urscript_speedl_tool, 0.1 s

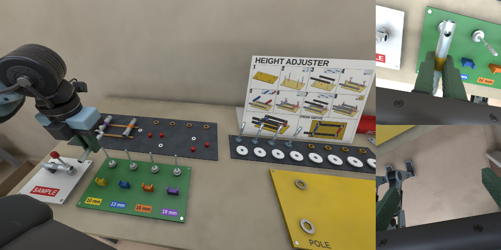R 533 143 -64, 0 100 0, 95 0 -32, 110. L -258 308 247, 0 100 1, 99 0 -13, 12. Base. Head 18 43. Camera 1241, 0 68 74, 100 0 0

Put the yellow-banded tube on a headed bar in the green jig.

speedl(in_tool([0.000, 0.000, 0.000, 0.00, 0.00, 0.00]), a=5) # right
rq_move(0) # right
speedl(in_tool([-0.039, 0.014, 0.060, 0.00, 0.00, 0.00]), a=5) # left
rq_move(255) # left
set_base([0.000, 0.000, 0.00])
set_head([0.00, 0.00])
